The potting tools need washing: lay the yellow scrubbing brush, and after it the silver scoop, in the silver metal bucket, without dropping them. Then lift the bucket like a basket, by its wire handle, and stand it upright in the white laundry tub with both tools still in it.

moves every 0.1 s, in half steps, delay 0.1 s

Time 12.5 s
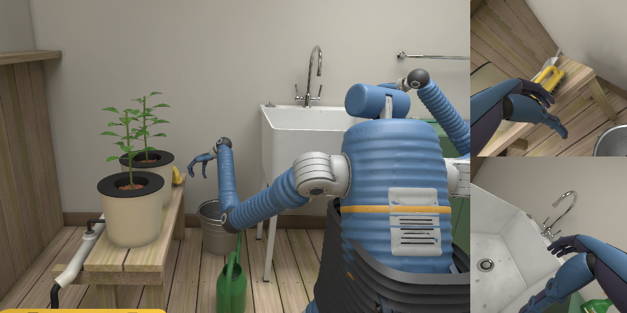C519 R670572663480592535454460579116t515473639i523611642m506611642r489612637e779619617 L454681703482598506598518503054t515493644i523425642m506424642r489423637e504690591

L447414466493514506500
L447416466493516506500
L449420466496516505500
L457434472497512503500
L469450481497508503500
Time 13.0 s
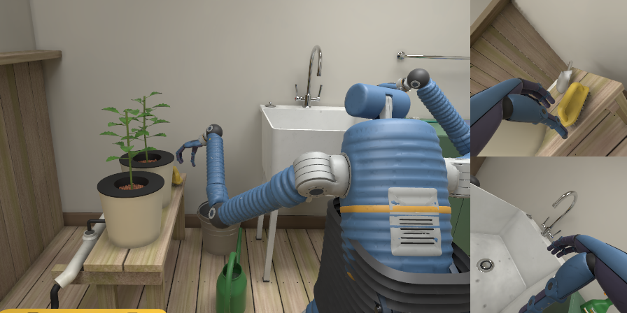C519 R670572663480592535454460579116t515473639i523611642m506611642r489612637e779619617 L439660694477597504597523489054t515493644i523425642m506424642r489423637e491682587

L485472490499506502500
hold
hold
hold
hold
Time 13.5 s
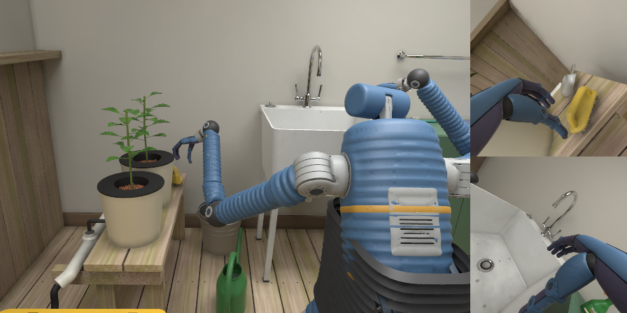C519 R670572663480592534454460579116t515473639i523611642m506611642r489612637e779619617 L436655692476597504596524486054t515493644i523425642m506424642r489423637e487680586

hold
L503494499
L504494500
hold
hold
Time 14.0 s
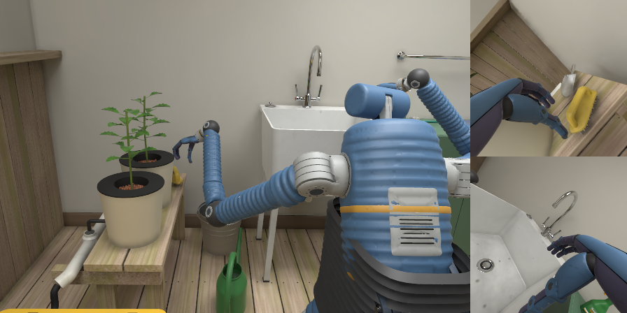C519 R670572663480592535454460579116t515473639i523611642m506611642r489612637e779619617 L437655692476597504596524486054t515493644i523425642m506424642r489423637e487680586

hold
L491500505502492494500t500497500i500504500m500503500r500503500
L480508513504484489500t500495500i500505500m500505500r500505500e510486528
L471514519507476483500i500505500m500505500
L466516521508472480500t500495501m500502500r500503500
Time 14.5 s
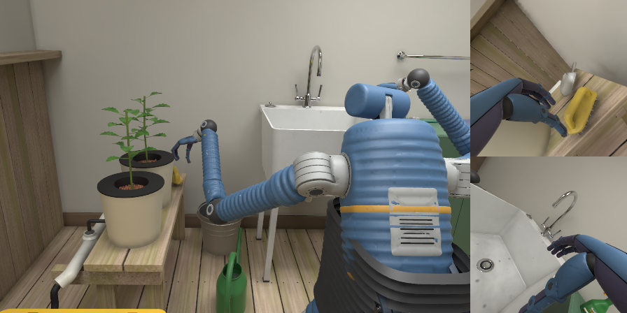C519 R670572663480592535454460579116t515473639i523611642m506611642r489612637e779619617 L434657694482598504598519494045t515489644i523429642m506428642r489427637e488678589

L463516522508472480500t500485501i499509498m500504499
L463516522508472480500t500501500i499500500m500501500
L463518522508472480500t500504499i500498500
L465518523507474481500
L471516519507478483500
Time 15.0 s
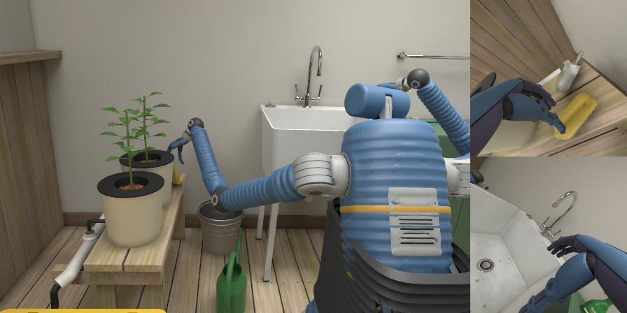C519 R670572663480592535454460579116t515473639i523611642m506611642r489612637e779619617 L425664701501600509598498521040t515486644i523431642m506430642r489429637e493670601

L480518513505482487500
L489528506503488493500
L495538502501494498500
L497540501
L498534499
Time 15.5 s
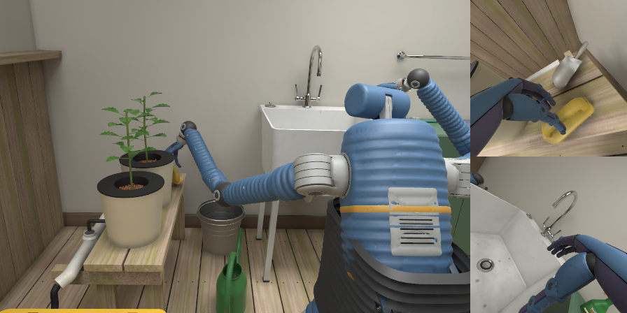C519 R670572663480592535454460579116t515473639i523611642m506611642r489612637e779619617 L421673704508599512594488532041t515486644i523430642m506430642r489429637e495665606

L501518498
hold
Lt500501500
hold
Lt500498500i500501500m500501500r500501500
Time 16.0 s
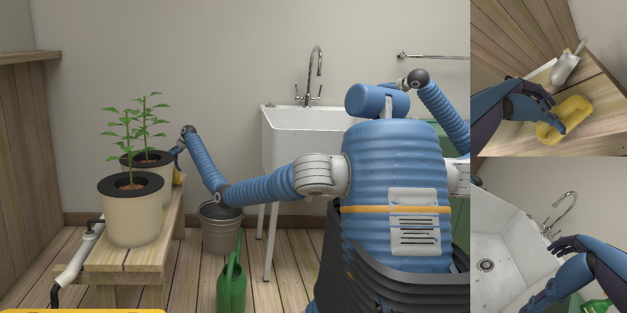C519 R670572663480592535454460579116t515473639i523611642m506611642r489612637e779619617 L421677704508599512594489532041t515487644i523430642m506430642r489429637e496668605

Lt500495500i500504500m500505500r500505500
Lt500495500
Lt500502500i500504500m500505500r500505500
Lt500504500i500504500m500505500r500504500
Li500504500m500505500r500504500
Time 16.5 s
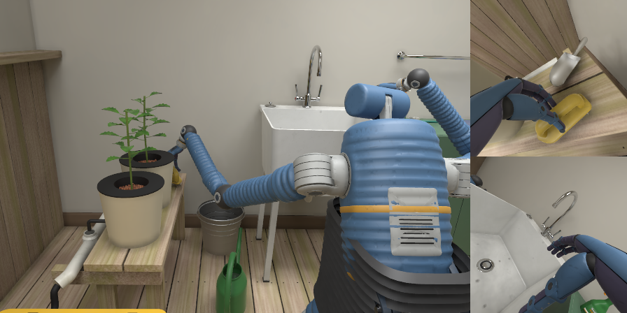C519 R670572663480592535454460579116t515473639i523611642m506611642r489612637e779619617 L420677704508599512594489532034t515484644i523435642m506436642r489435637e496668605

Lt500501500i500504500m500505500r500504500
Li500504500m500505500r500504500
Li500504500m500505500r500504500
Li500504500m500505500r500504500
Li500504501m500500499r500504500
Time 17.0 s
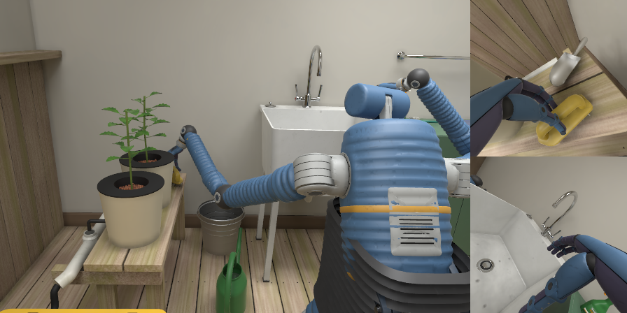C519 R670572663480592535454460579116t515473639i523611642m506611642r489612637e779619617 L420677704508599512594489532029t515487644i523441642m506443643r490441637e496668605

Li500504500m500499499r500504500
Lt500493501i500503499m500503499r500505500
Lt501475501i498511495m500509498r500504500
Lt502457498i497518491m500512495r500505498
Lt503452495i496521489m499513494r500506497
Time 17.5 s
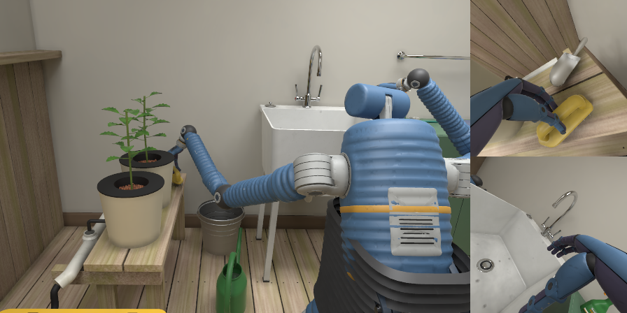C519 R670572663480592535454460579116t515473639i523611642m506611642r489612637e779619617 L421677704508599512594489532025t515485645i523444642m506445642r489446638e496668605

Lt502453494i496522489m499514493r501507497
hold
Li498523489m500515493
Lt503455495
hold
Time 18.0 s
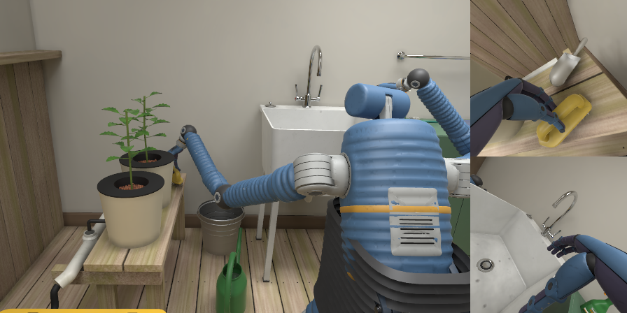C519 R670572663480592535454460579116t515473639i523611642m506611642r489612637e779619617 L420676704508599512594489532023t515483644i521444642m506445642r490446637e496668605

L503492499
L503472499503500499500
L510452502
L534452512503502503500
L562470523503506508500
